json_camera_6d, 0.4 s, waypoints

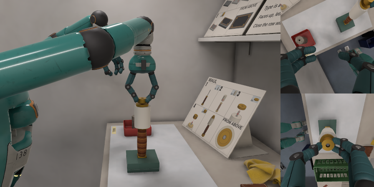R 6 15 869, -1 98 20, 99 -1 11, 21, tips 0 -19 145, 12 20 146, -12 18 146. L -105 -78 1051, 27 96 7, -38 17 -91, 50, tips 0 34 131, 12 -33 132, -12 -33 132. Base. Camera 1247, 0 -98 -20
{"right": {"position": [0.006, 0.015, 0.869], "rotation": [-0.112, -0.201, 0.973, 0.994, -0.015, 0.111], "gripper": 0.021, "thumb": [0.000, -0.019, 0.145], "index": [0.012, 0.020, 0.146], "middle": [-0.012, 0.018, 0.146]}, "left": {"position": [-0.105, -0.078, 1.051], "rotation": [0.885, -0.222, -0.410, -0.379, 0.169, -0.910], "gripper": 0.050, "thumb": [0.000, 0.034, 0.131], "index": [0.012, -0.033, 0.132], "middle": [-0.012, -0.033, 0.132]}, "base": [0.000, 0.000, 0.000]}

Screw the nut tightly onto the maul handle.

{"right": {"position": [0.006, 0.015, 0.869], "rotation": [0.739, -0.128, 0.662, 0.674, 0.153, -0.723], "gripper": 0.007, "thumb": [0.000, 0.001, 0.137], "index": [0.012, 0.002, 0.140], "middle": [-0.012, 0.004, 0.141]}, "left": {"position": [-0.105, -0.078, 1.050], "rotation": [0.885, -0.222, -0.410, -0.379, 0.169, -0.910], "gripper": 0.050, "thumb": [0.000, 0.034, 0.131], "index": [0.012, -0.033, 0.132], "middle": [-0.012, -0.033, 0.132]}, "base": [0.000, 0.000, 0.000]}
